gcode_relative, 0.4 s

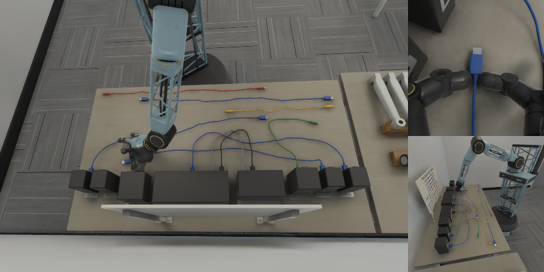R 541 -561 13, -25 -63 -74, -96 26 11, 9, tips 0 -18 158, 30 97 176, 0 15 160, -30 119 162. Base. Camera 992 -383 976, -36 14 -92, 53 85 -7

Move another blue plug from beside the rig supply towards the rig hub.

G91 G1 X-4.3 Y14.3 Z27.5 A-0.3 B-0.1 C4.1 S0.0
M100 (thumb) 0.0 -3.5 1.6
M100 (index) 0.0 -3.8 1.5
M100 (middle) 0.0 4.5 3.8
M100 (ring) 0.0 -8.7 5.4
